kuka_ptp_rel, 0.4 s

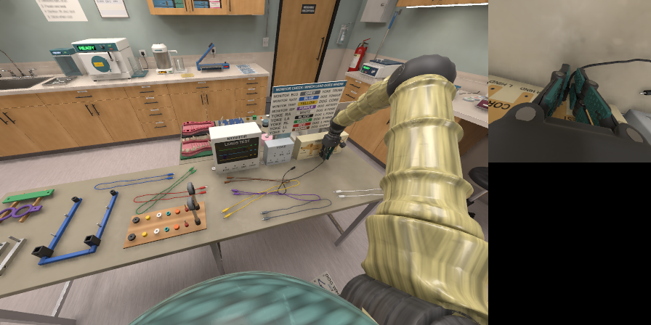R joints 123 39 -9 70 -16 -47 -26, 753 -733 860, 0 1 -100, 3 100 1, 12. Torso joints 660. Base. Head -16 42. Camera 131 -24 1515, 71 -21 -67, -28 -96 0

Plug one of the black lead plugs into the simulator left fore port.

PTP_REL {A1 -0.71, A2 -0.14, A3 0.47, A4 -1.11, A5 0.25, A6 -0.61, A7 -0.07}
GRIP(6.1)
